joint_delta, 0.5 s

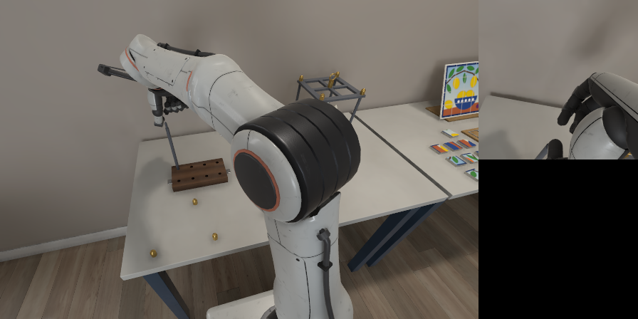R joints -23 12 85 -41 56 45, 705 226 1092, 12 17 -98, 93 -36 5, 13, tips 24 42 154, 25 92 156, 9 62 105, -14 57 94, -30 55 85. Torso joints 424. Base. Head -14 43. Camera 22 137 1496, 71 -18 -68, -25 -97 0

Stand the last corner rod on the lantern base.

R499497523498477522499t500500501i499500499m500500500r500500500l500500500 B500500500
